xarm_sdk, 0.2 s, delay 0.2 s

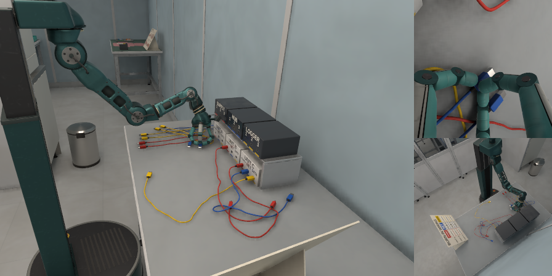R 544 -173 8, -32 -48 -81, -95 14 29, 7, tips 0 -18 137, 2 1 131, -14 8 137. Base. Camera -51 -1184 596, 48 77 -42, 86 -52 3
arm.set_servo_cartesian([544.3, -173.5, 8.4, 160.5, -30.2, -88.2])
arm.set_gripper_position(43)
arm.move_thumb(0.0, -17.5, 136.8)
arm.move_index(2.3, 1.3, 131.2)
arm.move_middle(-13.8, 8.0, 137.0)
base.move(0.0, 0.0, 0.0)

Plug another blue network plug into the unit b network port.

arm.set_servo_cartesian([543.4, -173.3, 17.5, 160.5, -30.2, -87.8])
arm.set_gripper_position(0)
arm.move_thumb(0.0, -5.4, 130.0)
arm.move_index(-3.0, -1.4, 128.6)
arm.move_middle(1.3, -0.1, 126.2)
base.move(0.2, 0.0, 0.0)
